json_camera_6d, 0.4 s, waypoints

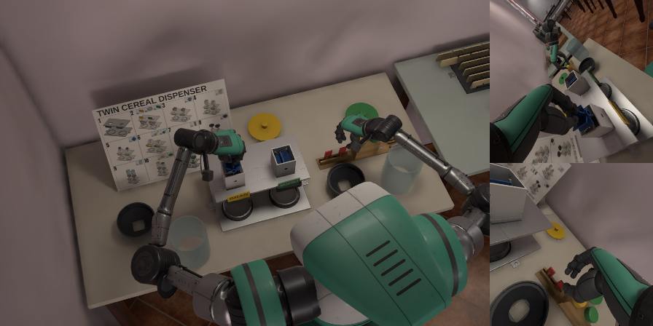R 318 -66 1826, -4 49 87, -62 -70 36, 15, tips 15 32 124, 24 61 125, 7 62 125, -10 40 66, -21 39 59. L -37 -11 1669, 0 34 94, -96 28 -10, 0, tips 15 -40 124, 25 -52 126, 6 -54 125, -10 -43 56, -22 -42 51. Base. Camera 2464, -2 -50 -86
{"right": {"position": [0.318, -0.066, 1.826], "rotation": [-0.787, 0.520, -0.332, -0.616, -0.698, 0.365], "gripper": 0.015, "thumb": [0.015, 0.032, 0.124], "index": [0.024, 0.061, 0.125], "middle": [0.007, 0.062, 0.125], "ring": [-0.010, 0.040, 0.066], "little": [-0.021, 0.039, 0.059]}, "left": {"position": [-0.037, -0.011, 1.669], "rotation": [0.292, 0.900, -0.322, -0.956, 0.276, -0.096], "gripper": 0.000, "thumb": [0.015, -0.040, 0.124], "index": [0.025, -0.052, 0.126], "middle": [0.006, -0.054, 0.125], "ring": [-0.010, -0.043, 0.056], "little": [-0.022, -0.042, 0.051]}, "base": [0.000, 0.000, 0.000]}

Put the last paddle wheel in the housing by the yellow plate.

{"right": {"position": [0.318, -0.066, 1.826], "rotation": [-0.787, 0.520, -0.332, -0.616, -0.698, 0.365], "gripper": 0.015, "thumb": [0.015, 0.032, 0.124], "index": [0.024, 0.061, 0.125], "middle": [0.007, 0.062, 0.125], "ring": [-0.010, 0.040, 0.066], "little": [-0.021, 0.039, 0.059]}, "left": {"position": [-0.040, -0.010, 1.673], "rotation": [0.339, 0.862, -0.377, -0.932, 0.362, -0.013], "gripper": 0.000, "thumb": [0.018, -0.063, 0.114], "index": [0.021, -0.042, 0.121], "middle": [0.005, -0.043, 0.120], "ring": [-0.010, -0.043, 0.056], "little": [-0.022, -0.042, 0.051]}, "base": [0.000, 0.000, 0.000]}
